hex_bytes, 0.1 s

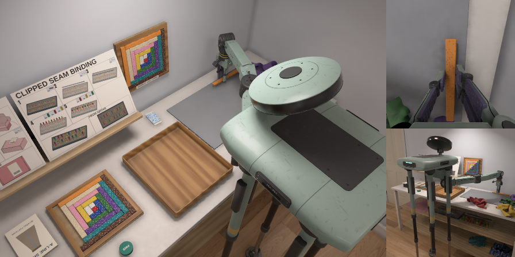R 194 1159 1458, 0 100 1, -67 -1 74, 21. Base. Camera 1203, 2 74 67, 100 -2 0

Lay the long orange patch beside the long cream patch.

8737E97608098087B9E8F800800800
